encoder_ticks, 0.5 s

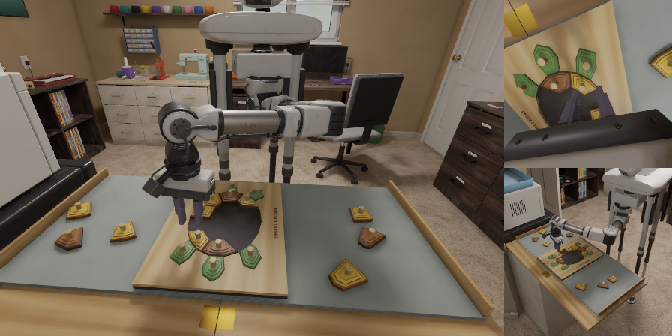R joints -19 97 83 95 82 95 123, 706 -258 83, 1 -1 -100, -33 -94 1, 29. Torso joints 512. Base. Camera 1147 -193 449, -86 14 -48, 16 99 1
1831,3157,2996,3127,2983,3134,3445,29,512,0,0,2048

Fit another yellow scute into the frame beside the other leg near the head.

1991,3172,3013,3044,2973,3132,3314,29,512,0,0,2048
